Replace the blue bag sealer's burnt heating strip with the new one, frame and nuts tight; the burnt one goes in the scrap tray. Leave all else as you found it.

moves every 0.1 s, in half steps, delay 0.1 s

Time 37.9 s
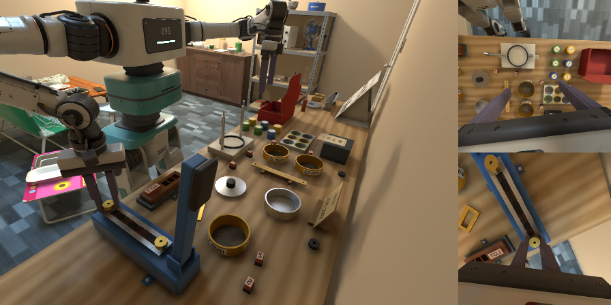C532 R427616357500600500411500454027e358518349 L542564481500600500538500593128e521516551

R501502499500398500500
R501502499500406500500e499500499
R501502499500442500500
R501502499500480500500
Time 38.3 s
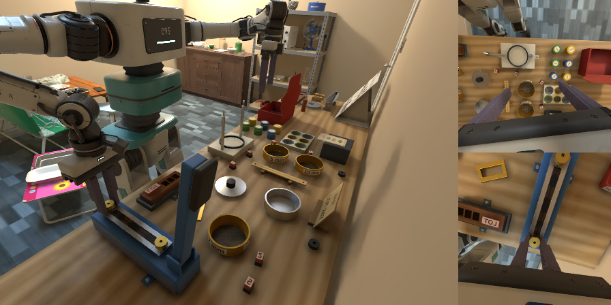C532 R427616357500600500466501406027e359517348 L542564481500600500538500593128e521516551

hold
hold
R501502499499500499510
hold
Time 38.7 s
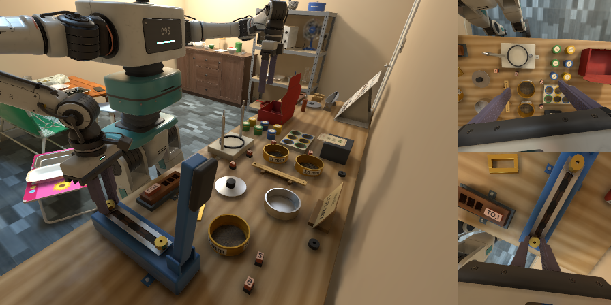C532 R427616357500600500475500403027e359517348 L542564481500600500538500593128e521516551

hold
hold
R499500501
hold
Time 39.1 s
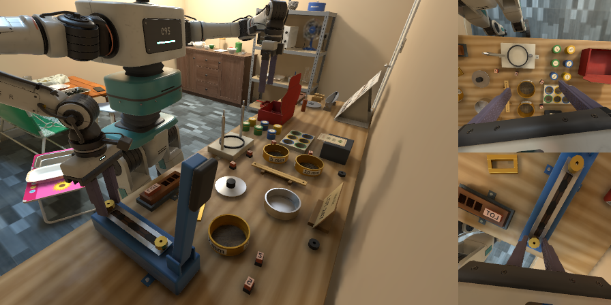C532 R427616357501600500475500403037e359517348 L542564481500600500538500593128e521516551

R500500500500526500500
R500500500501570501500
R500500500501600501500
R500500500500608500500e496506501
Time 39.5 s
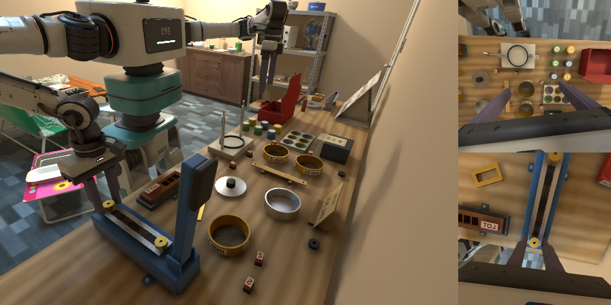C532 R427616357500600500443500418037e359517348 L542564481500600500538500593128e521516551

R500500500500608500500
R500500500500608500500
R500500500500610500500e499504501
R500500500500610500500
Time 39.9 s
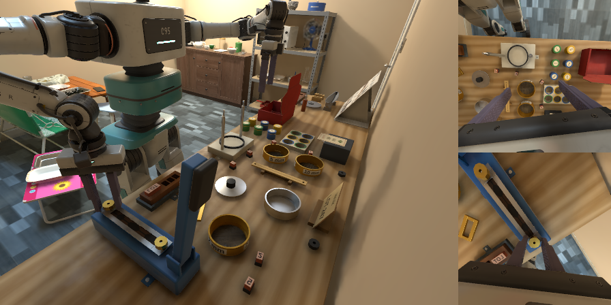C532 R427616357500600500401500487037e359517349 L542564481500600500538500593128e521516551

R500500500500608500500e496508501
R500500500500608500500
R500500500500608500500
R500500500501610501500e497508500
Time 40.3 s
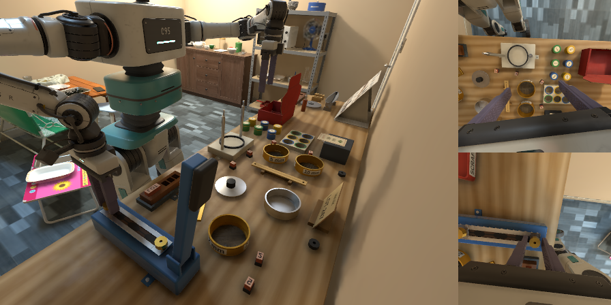C532 R427616357501600500424501565037e358519349 L542564481500600500538500593128e521516551

R500500500501610501500
R500500500500608500500
R500500500500608500500e497506503 Le501500499
R500500500500610500500
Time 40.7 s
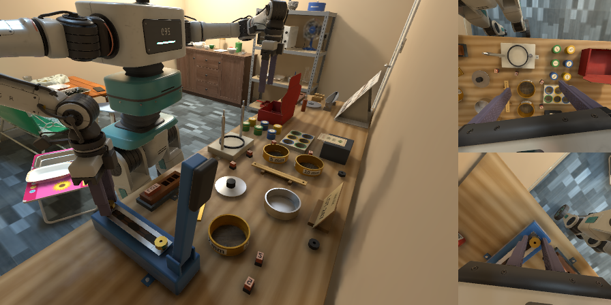C532 R427616357500600500497500600037e357520349 L542564481500600500538500593128e521516551

R500500500500610500500
R500500500501608501500e496508504
R500500500501608501500
R500500500500608500500
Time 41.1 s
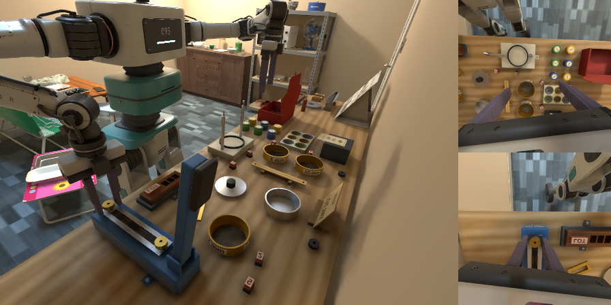C532 R427616357500600500573500569037e357521350 L542564481500600500538500593128e522516551

R500500500500608500500e496508504
R500500500501608499500
R500500500500610500500
R500500500500610500500e500506503
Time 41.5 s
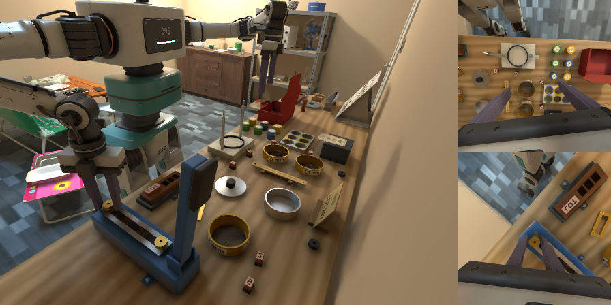C532 R427616357500600500600500492037e356523350 L542564481500600500538500593128e522516551

R501500501500608500500
R500500500500608500500e496510504
R500500500500584500500
R501500499500540500500
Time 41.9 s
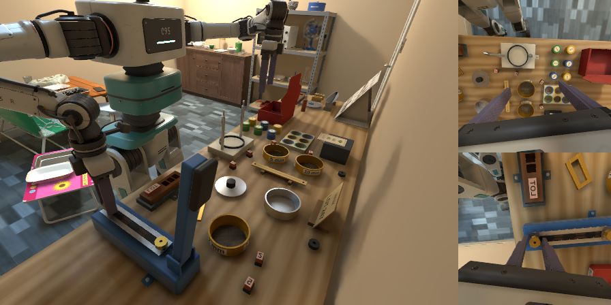C532 R427616357500600500563500422037e356524351 L542564481500600500538500593128e521516551

hold
hold
R500500500501500499486
hold
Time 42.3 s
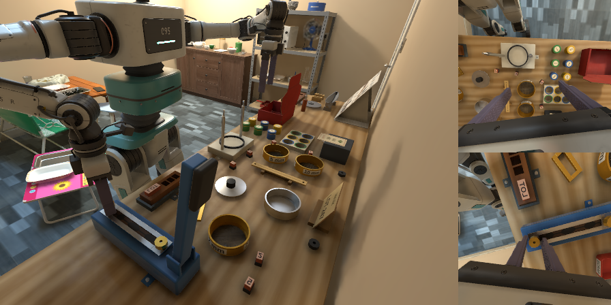C532 R427616357500600500555500416037e356525351 L542564481500600500538500593128e521516551

hold
hold
hold
hold
R501500499500492500500
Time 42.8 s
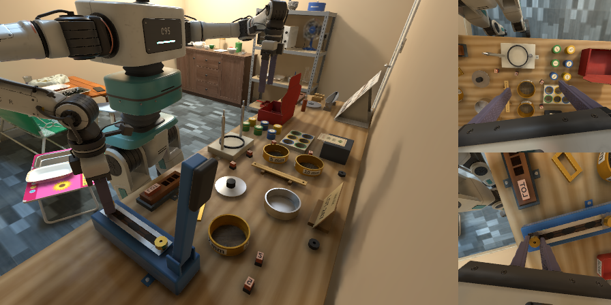C532 R427616357500600501555501416028e355525351 L542564481500600500538500593128e521516551

R501500499499456499500
R501500499499418499500e500498500
R501500499499402501500
R500500500500400500500
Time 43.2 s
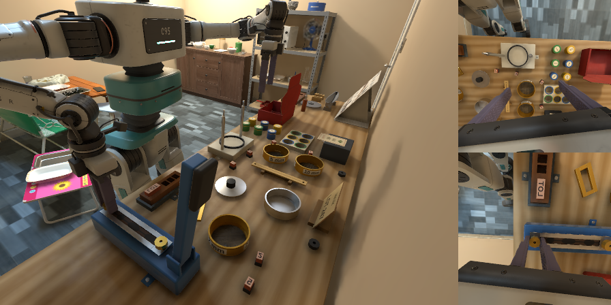C532 R427616357500600501584500446028e355524351 L542565481500600500538500593128e521516551

R500500500499400499500
R500500500499400499500e501498501
R500500500500400500500
R500500500500400500500
